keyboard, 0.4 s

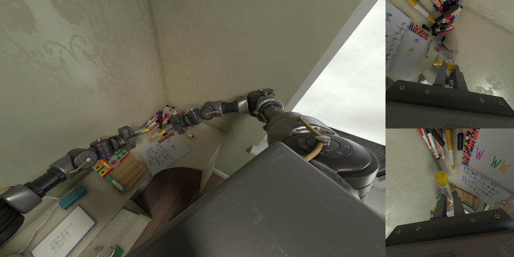R -157 597 496, -82 57 4, 51 76 -39, 15. L -269 549 446, 57 35 75, -1 -90 43, 17. Base. Camera 758, 0 76 65, 100 0 0

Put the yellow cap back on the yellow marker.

R> a12 r15 w7 k13 e6 j7 x15 L> x17
